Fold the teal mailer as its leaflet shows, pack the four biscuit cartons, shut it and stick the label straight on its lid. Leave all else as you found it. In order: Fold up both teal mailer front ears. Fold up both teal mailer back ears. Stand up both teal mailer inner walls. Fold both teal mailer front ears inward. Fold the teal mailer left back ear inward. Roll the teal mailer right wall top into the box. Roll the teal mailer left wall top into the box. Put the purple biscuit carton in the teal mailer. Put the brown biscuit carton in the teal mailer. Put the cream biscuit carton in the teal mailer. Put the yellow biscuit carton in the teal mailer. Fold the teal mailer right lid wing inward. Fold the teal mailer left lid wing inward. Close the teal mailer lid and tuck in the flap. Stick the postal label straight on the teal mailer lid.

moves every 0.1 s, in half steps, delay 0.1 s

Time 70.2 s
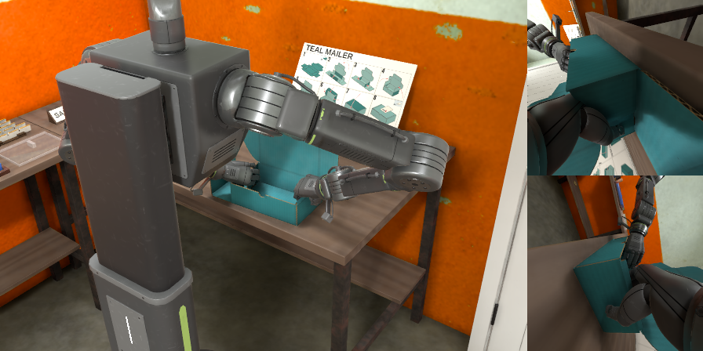C531 R522714564511582556413481545012t511528603i518554604m503553604r490552602l477553591e568637479 L484715598542551575413499549000t512467603i518457605m504457604r490456602l476459592e376668572

R498512500502502494500r500496499l500499500
R498512502502502494500r500495498
R498514502502502494500
R498514502502502494500
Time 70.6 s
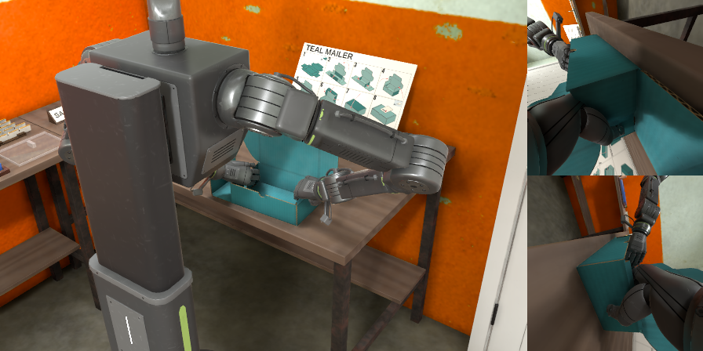C531 R523714564515580558413483546010t509530602i517552604m503552604r489551602l477552591e568638479 L484715598542551575413499549000t512467603i518457605m504457604r490456602l476459592e376668572

R500514504503502492500
R500516504503502492500t508522490r501495498
R500516504503502492500
R500518504503504492500t507523489i500488496r500497499
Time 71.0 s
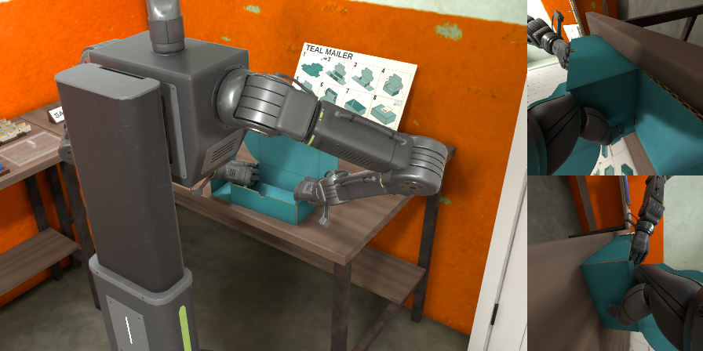C531 R523715564519578559413486546007t509532601i517551603m503551603r490550602l477552591e568638479 L484715598542551575413499549000t512467603i518457605m504457604r490456602l476459592e376668572

R500518504503506490500
R498520504503508486500
R498520506503510484500
R496522506503510480500
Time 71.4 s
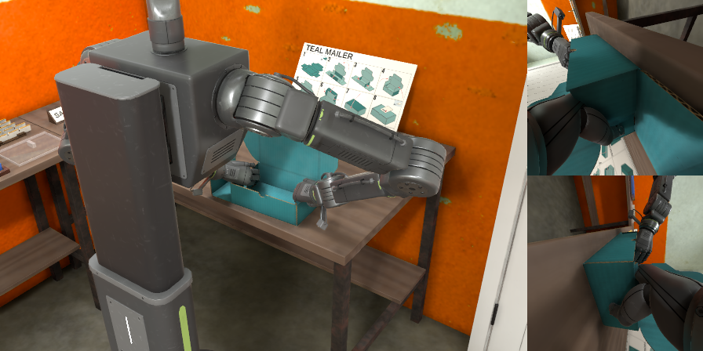C531 R523715564527575560414491550004t508533600i517549603m503550603r489550602l477552591e567639479 L484715598542551575413499549000t512467603i518457605m504457604r490456602l476459592e376668572

R496522506503510480500t507520491
R496524506503510482500m500497499
hold
Rr501497499
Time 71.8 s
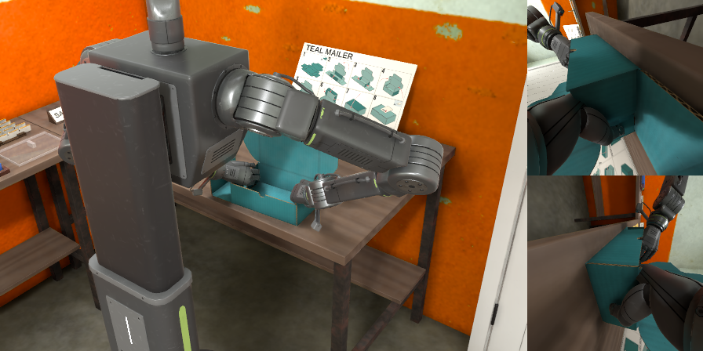C531 R523716564536572559416497554004t507533601i517549603m503550603r489550602l477552591e567639482 L484715598542551575413499549000t512467603i518457605m504457604r490456602l476459592e376668572

hold
hold
R500520506502500496500
hold
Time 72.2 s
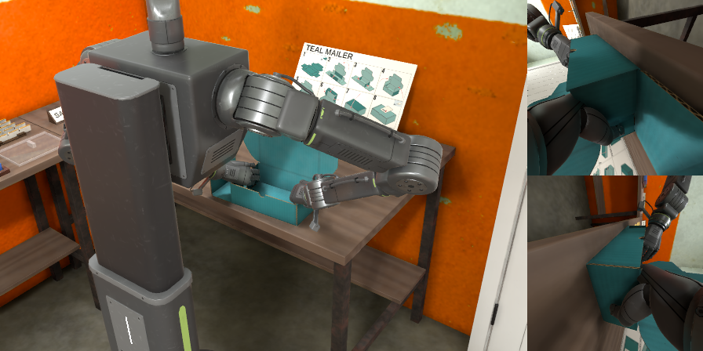C531 R523716564537572559417498555004t506533601i517549603m503550603r490550602l477552591e567639482 L484715598542551575413499549000t512467603i518457605m504457604r490456602l476459592e376668572

hold
hold
hold
hold
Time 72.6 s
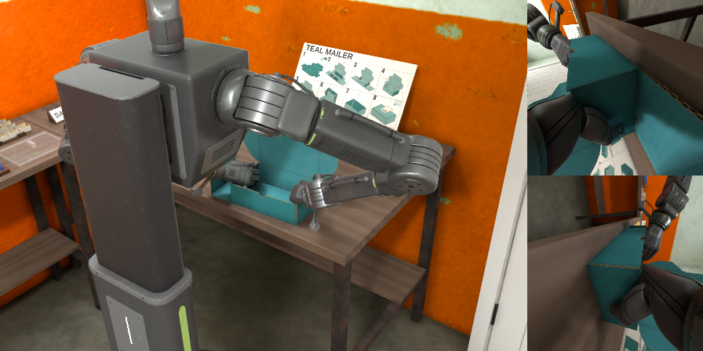C531 R523716564537572559417498555004t506533601i517549603m503550603r490551602l477552591e567639482 L484715598542551575413499549000t512467603i518457605m504457604r490456602l476459592e376668572

R498522506502500494500
R498524506503502492500t508517494i500493498
R498528506501504492500t508514496i500495499m500498500r500497499
R500502504500500500500t508512496i500496499m500499500r500498499 L500502504500500500500
hold
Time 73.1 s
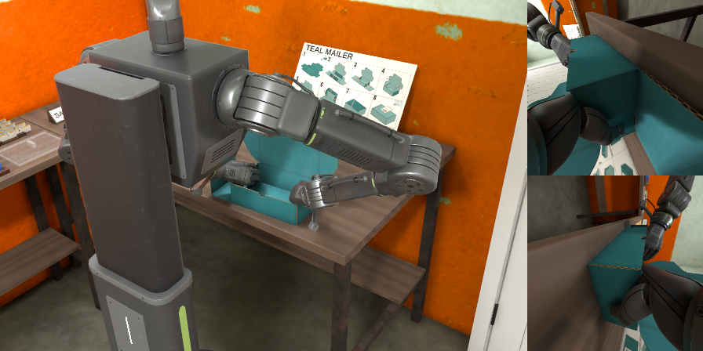C531 R523716564538572558417499556005t506532601i518549603m503550604r489550602l477552591e567639483 L484715598542551575413499549000t512467603i518457605m504457604r490456602l476459592e376668572

Rt508515495i500494498m501497499
Ri499493498m501496499l500497500
hold
Rt506515495 Lt504472485i499516492r500503499
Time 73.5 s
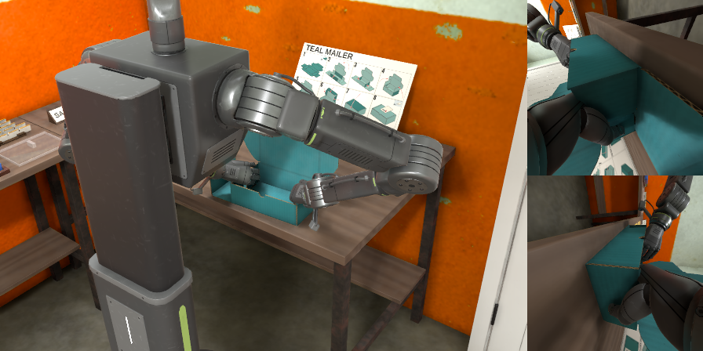C531 R523716564538572558417498555005t508532602i517549604m504550604r489551602l477550592e567639482 L484714598542551575413499549000t513467603i518457605m504457604r490456602l476459592e376668572

Rt505512496i500494498m500497499l500499500
R498510504496502500500t502505499i500498500m500499500r500499500l501500500
R498516504492502501500t500500499i500501500m500501500r500501500l500501500
R500514504488502503500t500499500l500501500
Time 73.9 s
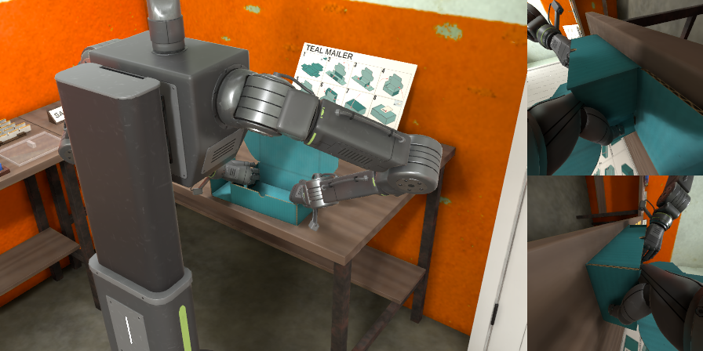C531 R523716564538573557417499556007t507531602i517550604m504550604r489551602l477551592e567639483 L484714598542551575413499549000t513467603i516457605m504456604r489456602l476459592e376668572

R502506504485500507500t501499500i500502500m500502500r500502500l500502500
R502500504489500507500t501499500i500503500m500503500r500503500l500503500
R502498504t501497500i500504500m500505500r500505500l500505500
Rt503493501i500506500m500505500r500506500l500507500
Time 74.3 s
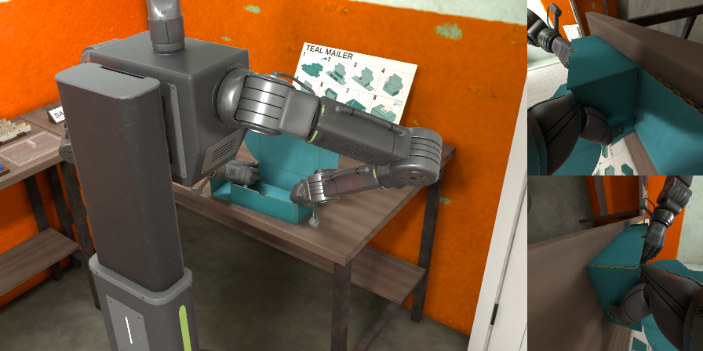C531 R523717564536577552417500556012t507529602i517553604m504554604r489554602l477554592e568637486 L484714599542551575413499549000t512466603i516457605m504456604r489456602l476459592e376668572

Rt504493502i500504501m500504501l500507500
Rt504494502i500503501
R498498500t502496501i500502501m499502501r500502500l500503500
R498482500494500504500t501495500i500504500m499504500r500503500l500503500
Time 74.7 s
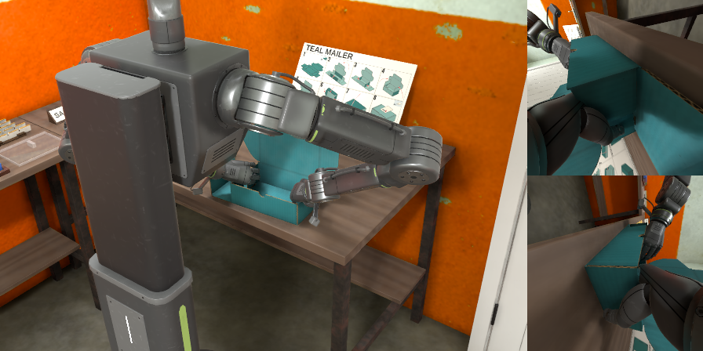C531 R523717564535578552417500556024t512521604i517558605m504558605r489559602l477561592e568637486 L484714599542551575413499549000t512466603i516457605m504456604r489456602l476459592e376668572

R498460500489500509500t501498500i500502500m500502500r500501500l500501500 Lt503473485i500517491m500507496r501504498
R498442500483500519500t501497500i500503500m500503500r500503500l500502500
R496434500480502529500l500502500
R496434500478504534500t500498500i500502500m500502500
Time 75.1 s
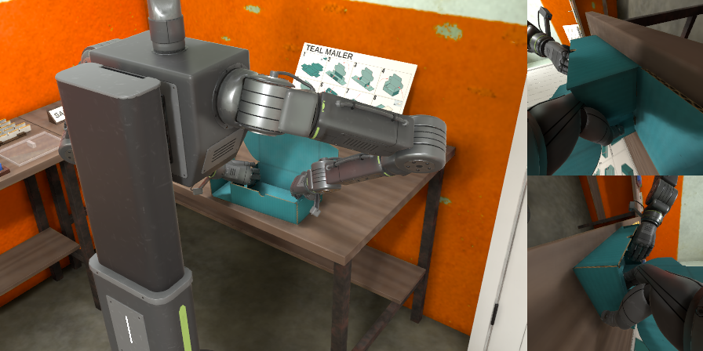C531 R523709564529584546417497556031t513518604i517561605m503561605r489562602l477564592e571628488 L484714599542551575413499549000t512466603i518457605m503456604r490457601l476459592e376668572

R494438500477506538500 Lr500502499
R488448505479502539500
R481458513485498539500
R479476517492496533500
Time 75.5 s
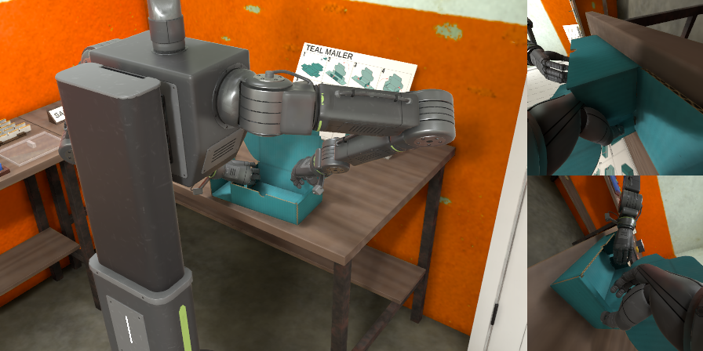C531 R521701564510593535420486558033t512517604i517562605m503562605r489563602l477564592e573617491 L484714599542551575413499549000t512466603i518457605m503456604r489456601l476459592e376668572

R483494515496496526500
R487510509499496516500
R494522506
R496522502
